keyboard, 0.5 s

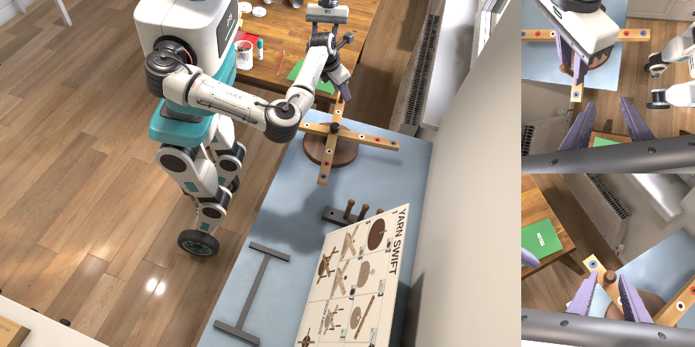R 283 857 953, 41 88 22, 46 0 -89, 40. L 212 796 1055, -3 93 -36, -99 1 10, 48. Base. Camera 1810, 1 81 58, 100 -1 0

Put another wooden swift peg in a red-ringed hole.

R> a23 r43 s20
